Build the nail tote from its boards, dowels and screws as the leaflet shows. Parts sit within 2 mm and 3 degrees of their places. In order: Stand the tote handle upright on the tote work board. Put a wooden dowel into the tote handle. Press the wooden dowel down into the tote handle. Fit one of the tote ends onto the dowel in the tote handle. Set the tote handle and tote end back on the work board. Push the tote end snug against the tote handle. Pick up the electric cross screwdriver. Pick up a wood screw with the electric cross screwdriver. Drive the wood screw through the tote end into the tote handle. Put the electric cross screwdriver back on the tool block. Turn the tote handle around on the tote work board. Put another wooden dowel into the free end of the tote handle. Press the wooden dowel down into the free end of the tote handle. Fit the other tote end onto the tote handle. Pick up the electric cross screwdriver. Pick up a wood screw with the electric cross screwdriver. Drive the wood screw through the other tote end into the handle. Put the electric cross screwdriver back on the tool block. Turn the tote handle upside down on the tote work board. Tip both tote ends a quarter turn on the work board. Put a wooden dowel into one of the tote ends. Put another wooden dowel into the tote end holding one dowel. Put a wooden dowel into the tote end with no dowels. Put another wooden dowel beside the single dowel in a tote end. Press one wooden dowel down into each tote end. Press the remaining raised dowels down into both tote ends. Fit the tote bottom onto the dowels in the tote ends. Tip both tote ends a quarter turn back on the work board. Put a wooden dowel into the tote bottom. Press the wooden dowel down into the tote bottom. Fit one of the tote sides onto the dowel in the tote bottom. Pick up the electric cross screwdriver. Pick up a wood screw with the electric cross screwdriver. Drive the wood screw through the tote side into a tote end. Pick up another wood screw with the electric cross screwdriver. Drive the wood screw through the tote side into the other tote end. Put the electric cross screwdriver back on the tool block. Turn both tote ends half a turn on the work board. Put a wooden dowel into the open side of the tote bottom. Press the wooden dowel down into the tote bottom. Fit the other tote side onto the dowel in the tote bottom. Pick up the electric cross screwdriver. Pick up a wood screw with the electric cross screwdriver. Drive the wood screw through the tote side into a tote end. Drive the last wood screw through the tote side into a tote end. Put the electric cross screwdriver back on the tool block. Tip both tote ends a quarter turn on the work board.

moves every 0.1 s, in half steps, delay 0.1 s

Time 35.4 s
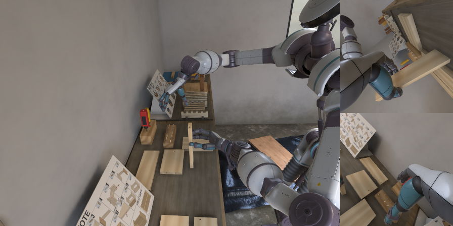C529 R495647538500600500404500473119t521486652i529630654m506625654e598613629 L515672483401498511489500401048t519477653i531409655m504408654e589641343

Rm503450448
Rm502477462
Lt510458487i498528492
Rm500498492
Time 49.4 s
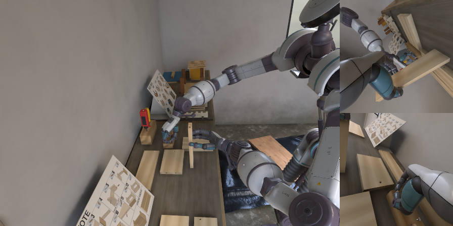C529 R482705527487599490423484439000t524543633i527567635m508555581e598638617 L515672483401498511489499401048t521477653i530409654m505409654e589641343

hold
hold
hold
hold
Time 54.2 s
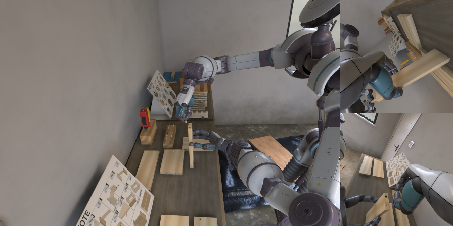C529 R507639482491599487445484418000t524544633i527567636m508554584e577616609 L515672483401498511489499401048t521477653i530409654m505409654e589641343

R497508500
hold
hold
hold
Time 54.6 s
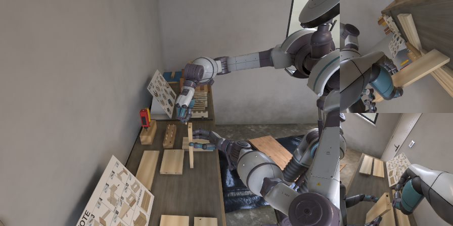C529 R507641482491599487445484418000t524544633i527567636m508554584e578617609 L515672483401498511489499401048t521477653i530409654m505409654e589641343

hold
hold
hold
hold
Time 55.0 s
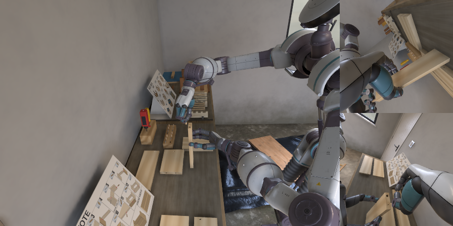C529 R507641482491599487445484418000t524544633i527567636m508554584e578617609 L515672483401498511489499401048t521477653i530409654m505409654e589641343

hold
hold
hold
hold
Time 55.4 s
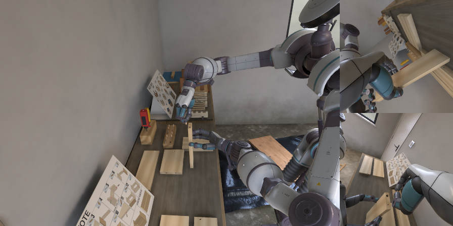C529 R507641482491599487445484418000t524544633i527567636m508554584e578617609 L515672483401498511489499401048t521477653i530409654m505409654e589641343

hold
hold
hold
hold
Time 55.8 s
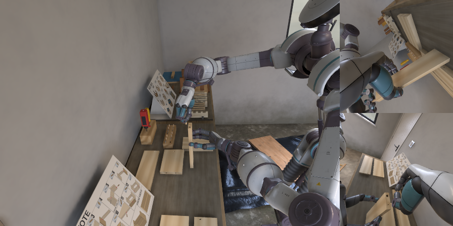C529 R507641482491599487445484418000t524544633i527567636m508554584e578617609 L515672483401498511489499401048t521477653i530409654m505409654e589641343

hold
hold
hold
R498502499
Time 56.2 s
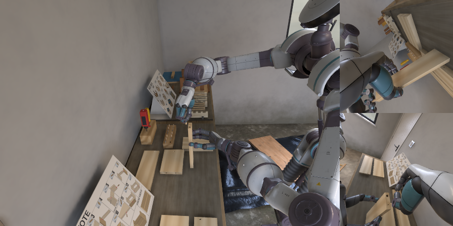C529 R507641482491599487445484418000t524544633i527567636m508554584e578617609 L515672483401498511489499401048t521477653i530409654m505409654e589641343

R501504498
R503506497
R505506497
R507506495
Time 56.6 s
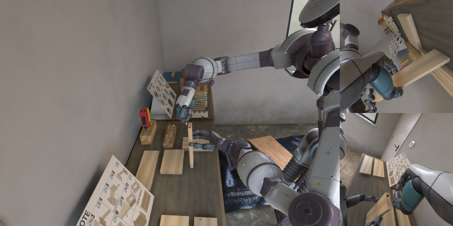C529 R508641481491599487445484418000t524544633i527567636m508554584e578618609 L515672483401498511489499401048t521477653i530409654m505409654e589641343

R508508493
R507508495
R507508495
R505506497
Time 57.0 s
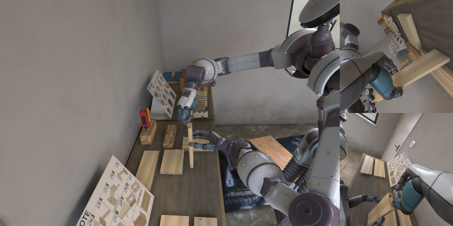C529 R509642480491599487445484418000t524544633i527567636m508554584e578619609 L515672483401498511489499401048t521477653i530409654m505409654e589641343

R505508494
R504506495
R504508495
R501506498
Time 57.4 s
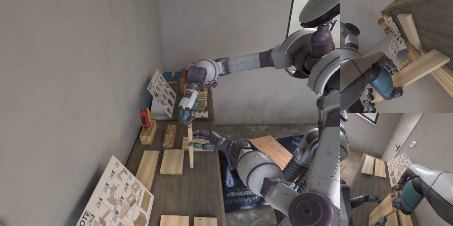C529 R511643479491599487445484418000t524544633i527567636m508554584e578619608 L515672483401498511489499401048t521477653i530409654m505409654e589641343

R500508500
R497506500
R497508500
R498500499 L497500500500500500500
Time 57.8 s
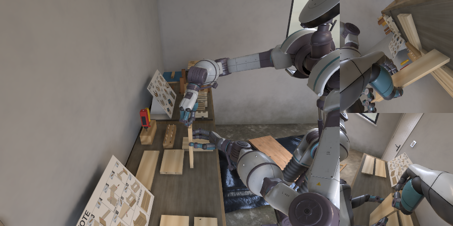C529 R511644479491599487445484418000t524544633i527567636m508554584e578620608 L515672483401498511489499401048t521477653i530409654m505409654e589641343

hold
hold
R499502502 L500504500
Lt509457487m501515495
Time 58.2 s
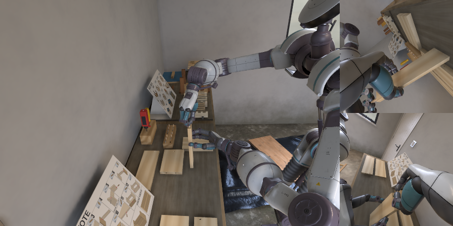C529 R511644479491599487445484418000t524544633i527567636m508554584e578620608 L515672483401497511489498401048t523478653i530409654m505409654e588640343

L502504501
hold
hold
hold
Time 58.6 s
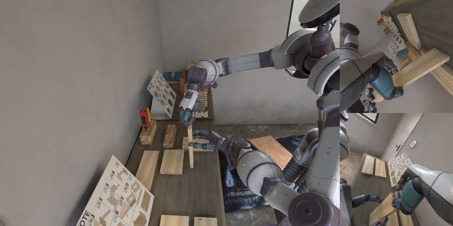C529 R511644479491599487445484418000t524544633i527567636m508554584e578620608 L515672483401497511489498401048t523478653i530409654m506409654e589640343

R500500500
R500496500
hold
R497496500
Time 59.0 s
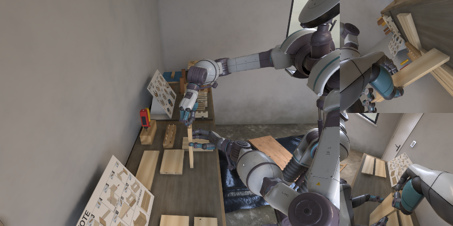C529 R511644479491599487445484418000t524544633i527567636m508554584e578620608 L515672483401497511489498401048t523478653i530409654m506409654e589640343

R497500500
R496502502 Lt508457487
hold
hold
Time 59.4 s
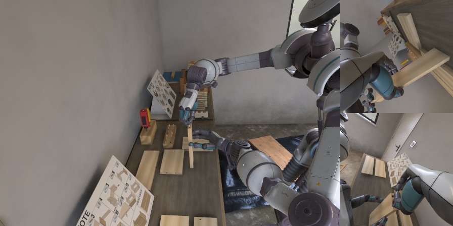C529 R511643479491599487445484418000t524544633i527567636m508554584e578619608 L515672483401497511489498401048t523478653i530409654m506409654e589640343

hold
hold
hold
hold
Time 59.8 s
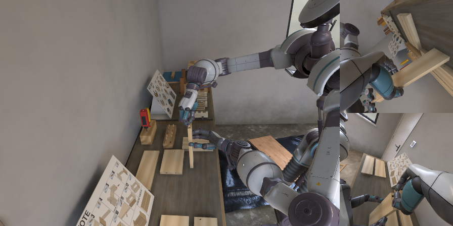C529 R511643479491599487445484418000t524544633i527567636m508554584e578619608 L515672483401497511489498401048t523478653i530409654m506409654e589640343

R500504500
R500506500
R498508499 Lt507457487
R498506499
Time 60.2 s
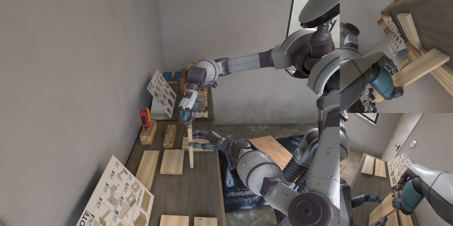C529 R511644479491599487445484418000t524544633i527567636m508554584e578620608 L515672483401497511489498401048t523478653i530409654m506409654e589640343

R500506500
R500506500
R499508502
R500500500 L500500500500500500500
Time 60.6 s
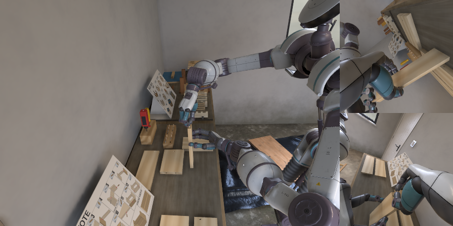C529 R511645479491599487445484418000t524544633i527567636m508554584e579620608 L515672483401497511489498401048t522478653i530409654m506409654e589640343

hold
R498498499
hold
hold
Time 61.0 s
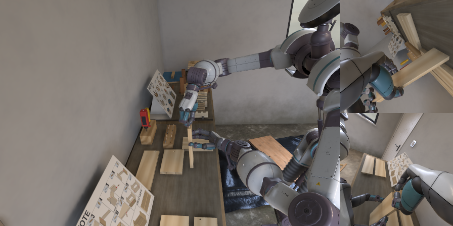C529 R511645479491599487445484418000t524543633i527567636m508554584e579620608 L515672483401497511489497401048t523478653i530409654m506409654e588640343

hold
hold
Lt505457487
hold
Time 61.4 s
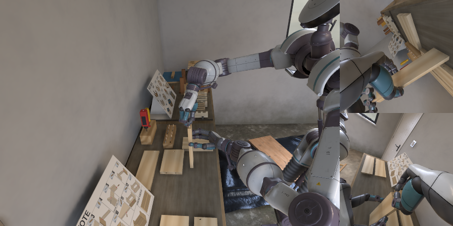C529 R511645479491599487445484418000t524544633i528567636m508554584e578620608 L515672483401497511489497401048t523478653i530409654m506409654e589640343

hold
R499498502
R500496500t500503499
R500494500t500504498m500500499
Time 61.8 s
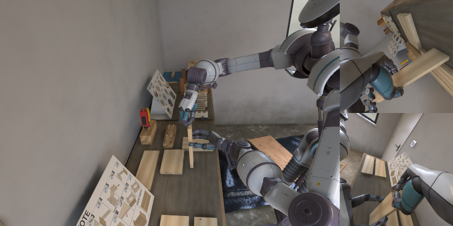C529 R511644479491599487445484418000t524543633i528567636m508554584e579620608 L515672483401498511489497401048t523478653i530409654m506409654e589640343

R503494497
R503496497
R504498495i500498499m500500499
Rt501504499
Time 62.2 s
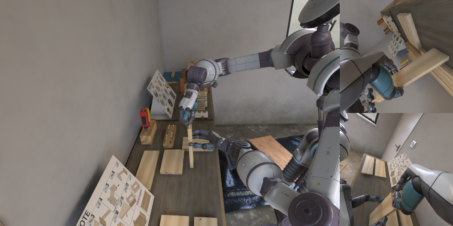C529 R511643479491599487445484418000t524544633i528566636m508554584e578620608 L515672483401498511489498401048t523478653i530409654m506409654e589640343

Rm500501499
Ri501497499m500501498
hold
Rt501503499i501498499
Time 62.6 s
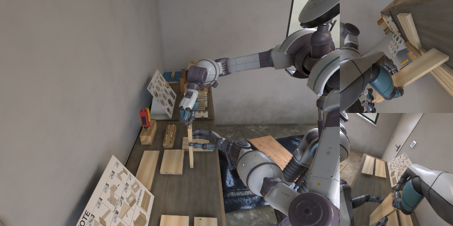C529 R511643479491599487445484418000t524544633i528567636m508555582e578620608 L515672483401497511489498401048t523478653i530409654m506409654e589640343

Ri500497499m500499501 Lt504457487
Rt500504499i500496498
R500504500
R500500500m500500499 L500500500
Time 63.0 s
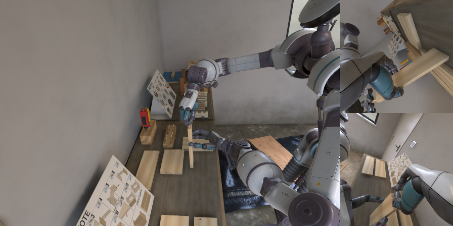C529 R511643479491599487445484418000t524544633i528566636m508555582e578620608 L515672483401498511489498401048t523478653i530409654m506409654e589640343

Rt501505498m500501499
hold
hold
hold
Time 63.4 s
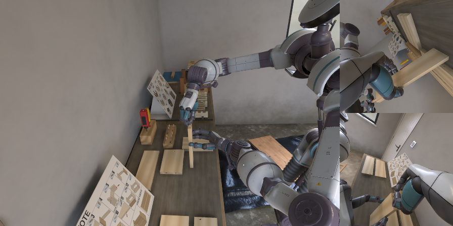C529 R511643479491599487445484418000t524545633i528566636m508555581e578620608 L515672483401498511489498401048t523478653i530409654m506409654e589640343

hold
Rt501504498
Rt501503499i501497499m500499502
Rm500499503
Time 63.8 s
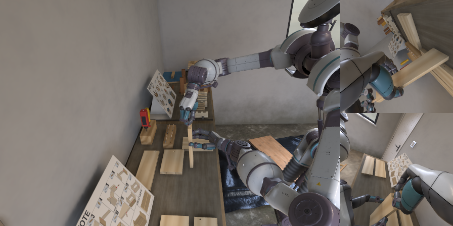C529 R511643479491599487445484418000t524545633i528566636m508555581e578620608 L515672483401498511489498401048t523478653i530409654m506409654e589640343

Lt503457487
R500498500m500500502
R498496499
hold
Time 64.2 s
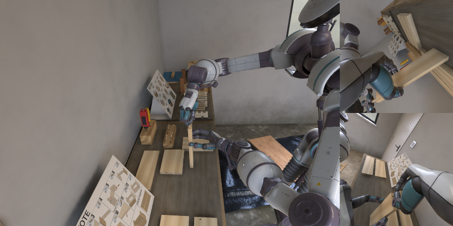C529 R511643479491599487445484418000t524545634i528565636m508554584e578620608 L515672483401498511489498401048t523478653i530409654m506409654e589640343

R497500497
R500504497
R500506497
hold
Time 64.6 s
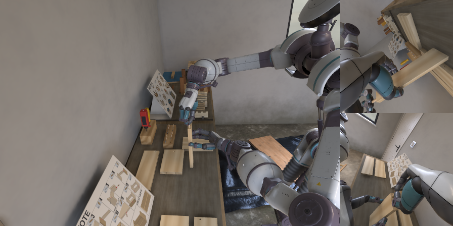C529 R511643479491599487445484418000t524545633i528565636m508554585e578619608 L515672483401498511489498401048t523478653i530409654m506410654e589640343

Rt500503499i500498498 Lt502458487
Rm500500499
Rt500504499i500497498
R498504499m500500498
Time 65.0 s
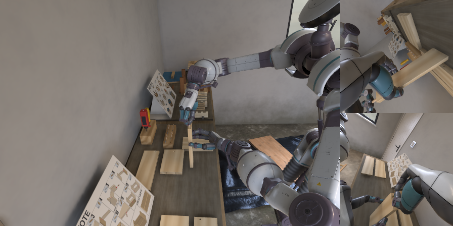C529 R511643478491599487445484418000t524545633i528565636m508554585e578620608 L515672483401498511489498401048t522478653i530409654m506410654e589640343

Ri501496498m500501498
Rm500501498
Rm500500498
R500500500 L500500500
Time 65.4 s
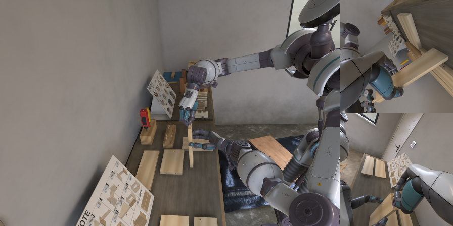C529 R511643478491599487445484418000t524546633i528564635m508555582e578620608 L515672483401498511489498401048t522478653i530409654m506410654e589640343

Rt501503499m500500499
hold
Rt501503499
hold
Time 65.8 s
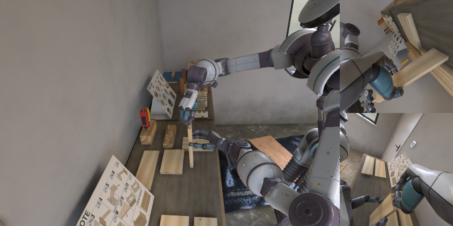C529 R511643478491599487445484418000t524547633i528564636m509555581e578620608 L515672483401498511489498401048t522478653i530409654m506409654e589640343

Lt501457487m501514496
hold
hold
R500496500
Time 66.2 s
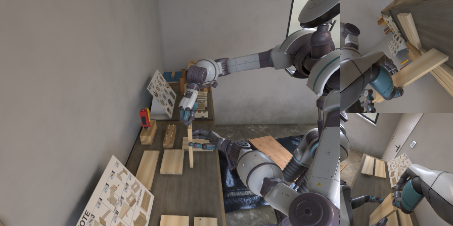C529 R511643478491599487445484418000t524547632i528564636m509555581e578620608 L515672483401498511489498401048t522478653i530409654m506409654e589640343

R500494500
hold
R502498501
R503502503i500497498
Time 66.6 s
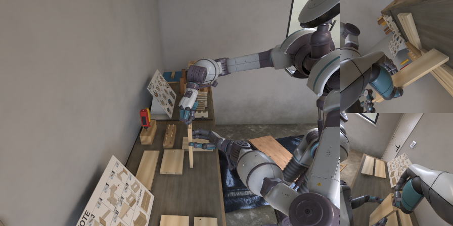C529 R511642479491599487445484418000t524547633i528564635m509555581e578619608 L515671483401497511489498401048t521478653i529409654m506409654e589640343

R502504504
R502506504
R500506503
hold
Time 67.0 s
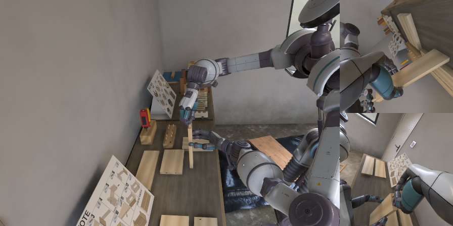C529 R511643479491599487445484418000t524547633i528564635m509555581e578620608 L515672483401498511489498401048t521478653i530409654m506409654e589640343

hold
hold
hold
hold
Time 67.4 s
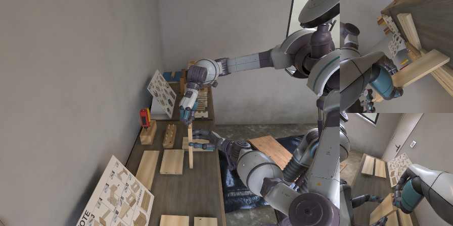C529 R511643479491599487445484418000t524548632i528564635m509555581e578620608 L515672483401498511489498401048t521478653i530409654m506409654e589640343

R502506501
hold
R500500500 L500500500
hold
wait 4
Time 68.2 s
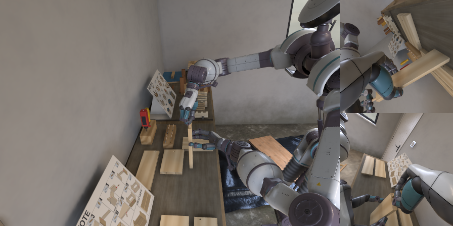C529 R511643479491599487445484418000t524548632i528564635m509555581e578620608 L515672483401497511489498401048t521478653i530409654m506409654e589640343

hold
hold
Ri500498499
hold
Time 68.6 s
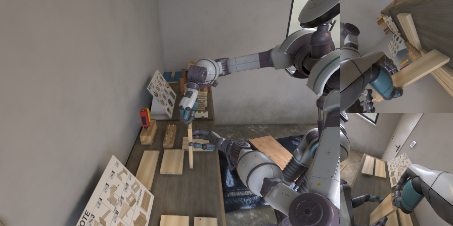C529 R511643479491599487445484418000t524548632i528564635m509555581e578620608 L515672483401497511489498401048t521478653i530409654m506409654e589640343

hold
hold
hold
hold
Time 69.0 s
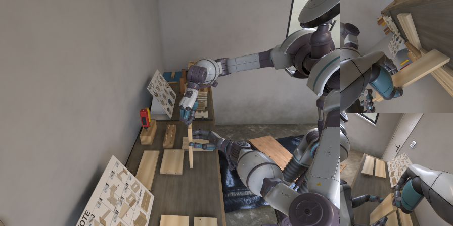C529 R511643479491599487445484418000t524548632i528564635m509555581e578620608 L515672483401498511489498401048t521478653i530409654m506409654e589640343

hold
hold
hold
hold
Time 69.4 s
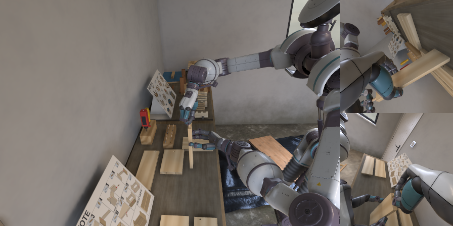C529 R511643479491599487445484418000t524548632i528564635m509555581e578620608 L515672483401498511489498401048t521478653i530409654m506409654e589640343

hold
hold
hold
hold
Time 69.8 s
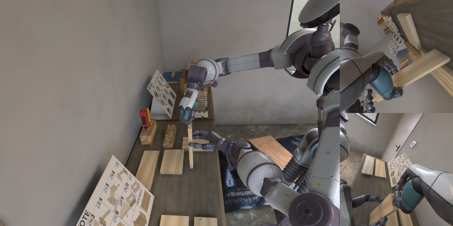C529 R511643479491599487445484418000t524548632i528564635m509555581e578620608 L515672483401498511489498401048t521478653i530409654m506409654e589640343

hold
Lt504458487
hold
hold
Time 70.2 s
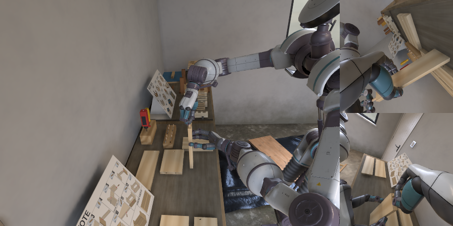C529 R511643479491599487445484418000t524548632i528564635m509555581e578620608 L515672483401498511489498401048t521478653i530409654m506409654e589640343

hold
hold
hold
hold
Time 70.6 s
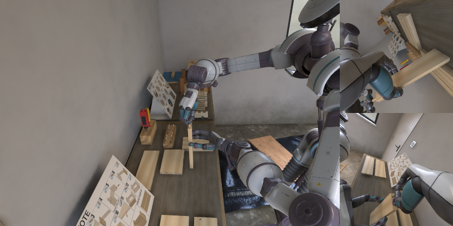C529 R511643479491599487445484418000t524548632i528564635m509555581e578620608 L515672483401498511489498401048t521478653i530409654m506409654e589640343

hold
hold
hold
hold
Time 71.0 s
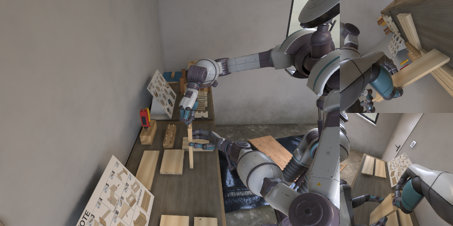C529 R511643479491599487445484418000t524548632i528564635m509555581e578620608 L515672483401498511489498401048t521478653i530409654m506409654e589640343

hold
hold
hold
hold
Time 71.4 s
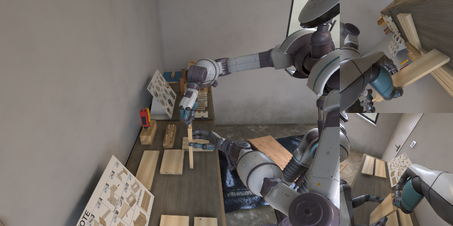C529 R511643479491599487445484418000t524548632i528564635m509555581e578620608 L515672483401498511489498401048t521478653i530409654m506409654e589640343

hold
hold
hold
hold
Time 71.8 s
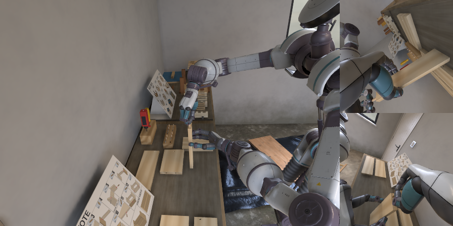C529 R511643479491599487445484418000t524548632i528564635m509555581e578620608 L515672483401498511489498401048t521478653i530409654m506409654e589640343

hold
hold
R502500501
R502494501
